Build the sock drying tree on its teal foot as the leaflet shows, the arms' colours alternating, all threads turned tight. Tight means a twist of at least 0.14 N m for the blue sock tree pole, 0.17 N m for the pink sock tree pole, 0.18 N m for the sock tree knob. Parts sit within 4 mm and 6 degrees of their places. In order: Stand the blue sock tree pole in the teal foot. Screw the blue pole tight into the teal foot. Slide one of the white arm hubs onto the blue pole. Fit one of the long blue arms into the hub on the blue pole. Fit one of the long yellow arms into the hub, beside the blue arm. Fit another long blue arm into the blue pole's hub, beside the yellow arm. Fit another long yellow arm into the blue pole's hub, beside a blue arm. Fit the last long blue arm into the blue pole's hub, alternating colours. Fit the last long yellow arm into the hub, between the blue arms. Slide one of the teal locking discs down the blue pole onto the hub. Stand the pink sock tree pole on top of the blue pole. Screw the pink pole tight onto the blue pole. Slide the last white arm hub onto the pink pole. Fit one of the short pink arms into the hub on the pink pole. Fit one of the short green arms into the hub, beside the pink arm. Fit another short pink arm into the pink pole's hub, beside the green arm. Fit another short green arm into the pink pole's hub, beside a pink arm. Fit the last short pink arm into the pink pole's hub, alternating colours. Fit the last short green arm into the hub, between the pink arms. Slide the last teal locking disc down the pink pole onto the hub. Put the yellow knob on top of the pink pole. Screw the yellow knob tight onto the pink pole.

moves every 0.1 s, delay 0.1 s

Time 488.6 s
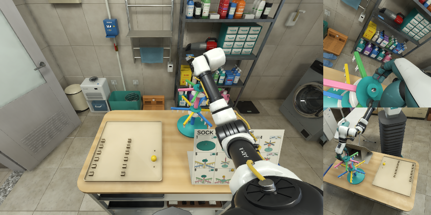C542 R550606420495600502527499596043t515518624i524576626m506576625r490540565l479539558e554596324 E470542

R496456496501499500500r500500501
R489457489500495500500
R481474480500489499500
R474502472500485499500
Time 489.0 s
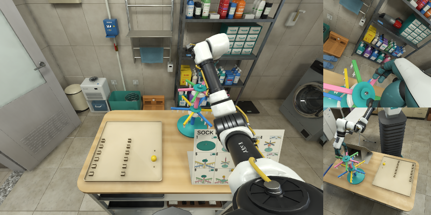C542 R546591417495600503520498598043t515518624i524576626m506576625r490540566l479539559e552591328 E470542

R469527468500482499500
R466540466500481500500
R466542466500480500500
R465542466500480500500
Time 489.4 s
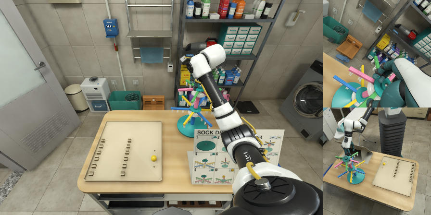C542 R534603405497600502496498600043t515518624i524576626m506576625r490540566l479539560e561601318 E470542

R465541466499480500500
R464541466499481500500
R465541467500481500500
R466541467500481500500
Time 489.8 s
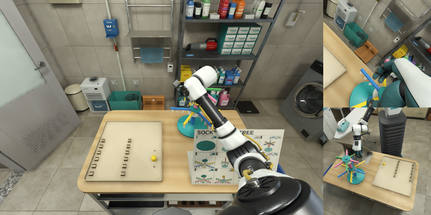C542 R520620393497600501471498596043t515518624i524576626m506576625r490540566l479539560e563611307 E470542

R466541467500481499500
R466541466500481499500
R465541466500480499500
R466540467500481500500
